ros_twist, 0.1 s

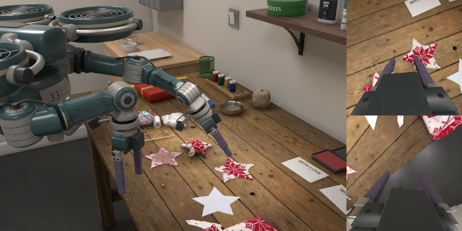R 407 -103 880, 0 0 -100, 0 -100 0, 80. L 564 248 807, 48 21 -85, 46 -89 5, 52. Camera 832 -815 1436, -35 84 -42, 93 37 -4

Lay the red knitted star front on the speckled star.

right_twist: {linear: {x: 0.000, y: 0.000, z: 0.000}, angular: {x: 0.00, y: 0.00, z: 0.00}}
right_gripper: {position: 0.080}
left_twist: {linear: {x: 0.052, y: -0.001, z: -0.036}, angular: {x: 0.21, y: -0.33, z: 0.00}}
left_gripper: {position: 0.052}
